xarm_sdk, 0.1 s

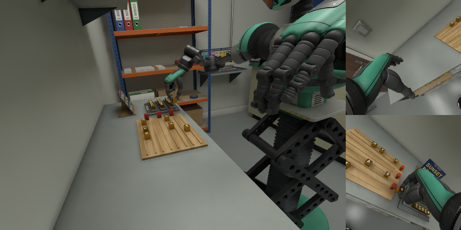R 483 -197 94, 1 0 -100, 100 6 1, 6, tips 15 33 124, 15 63 125, 7 45 63, -10 43 56, -22 42 51. L 402 360 235, 0 0 -100, -100 0 0, 96, tips 15 12 123, 21 -106 124, 4 -106 125, -12 -107 122, -28 -104 102. Camera 623 563 317, -15 -91 -37, -98 19 -8
right.set_servo_cartesian([483.0, -197.0, 94.2, 179.5, 0.0, 93.3])
right.set_gripper_position(51)
right.move_thumb(15.1, 33.0, 123.8)
right.move_index(15.5, 62.5, 124.8)
right.move_middle(6.7, 45.0, 62.8)
right.move_ring(-10.0, 43.1, 55.9)
right.move_little(-21.8, 41.6, 51.2)
left.set_servo_cartesian([401.9, 359.5, 234.6, 179.7, -0.2, -90.0])
left.set_gripper_position(850)
left.move_thumb(15.2, 12.0, 123.1)
left.move_index(21.1, -105.7, 124.2)
left.move_middle(4.0, -106.2, 125.3)
left.move_ring(-12.5, -106.9, 121.5)
left.move_little(-28.1, -104.4, 102.2)

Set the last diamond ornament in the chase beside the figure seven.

right.set_servo_cartesian([484.8, -254.0, 92.4, 179.4, 0.1, 92.8])
right.set_gripper_position(0)
right.move_thumb(16.9, 48.8, 118.4)
right.move_index(18.2, 48.0, 120.2)
right.move_middle(6.7, 45.0, 62.7)
right.move_ring(-10.2, 43.4, 55.7)
right.move_little(-21.1, 40.7, 51.8)
left.set_servo_cartesian([401.7, 359.8, 234.4, 179.7, -0.2, -90.0])
